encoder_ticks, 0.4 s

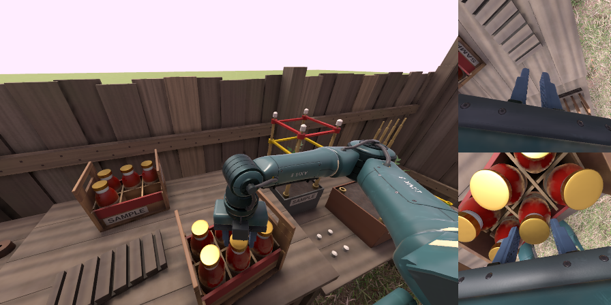R joints 85 43 -84 132 -91 94 112, 314 -126 180, 0 0 -100, -38 -92 0, 51. L joints 114 73 -97 115 -77 101 -86, 378 333 281, 0 0 -100, -78 63 0, 20. Torso joints 410. Base. Camera 114 -30 563, 82 -29 -50, -33 -94 0
3017,2533,1088,3551,1013,3121,3319,51,3344,2879,940,3362,1173,3198,1074,20,410,0,0,2048

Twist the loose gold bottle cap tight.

3040,2530,1112,3548,1052,3139,3320,51,3344,2879,940,3362,1173,3198,1074,20,410,0,0,2048
